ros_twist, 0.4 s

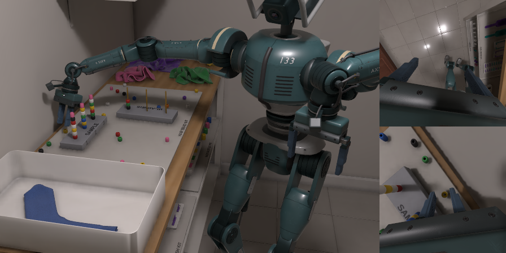R 452 -701 60, 38 3 -92, 8 -100 0, 33. L 428 311 278, 0 0 -100, 0 -100 0, 110. Base. Camera 1280 626 805, -69 -57 -46, -64 77 1

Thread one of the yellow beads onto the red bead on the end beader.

right_twist: {linear: {x: 0.000, y: -0.002, z: -0.019}, angular: {x: 0.00, y: 0.00, z: 0.00}}
right_gripper: {position: 0.033}
left_twist: {linear: {x: 0.000, y: 0.000, z: 0.000}, angular: {x: 0.00, y: 0.00, z: 0.00}}
left_gripper: {position: 0.110}
cmd_vel: {linear: {x: 0.000, y: 0.000}, angular: {z: 0.000}}
